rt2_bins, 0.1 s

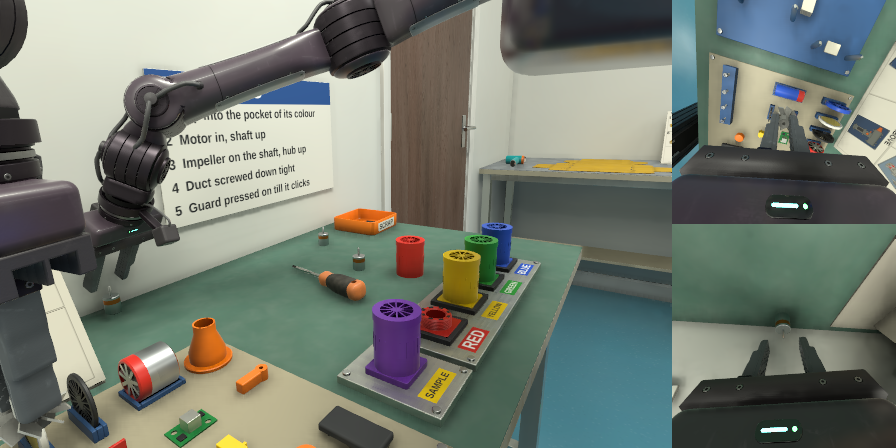R 690 23 60, 51 2 -86, -4 100 0, 42. L 369 285 136, 0 0 -100, 100 0 0, 14. Base. Camera 113 383 281, 43 -87 -25, -90 -43 -4

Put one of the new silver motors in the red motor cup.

0 128 128 123 128 128 128 170 128 128 128 128 128 128 239 128 128 128
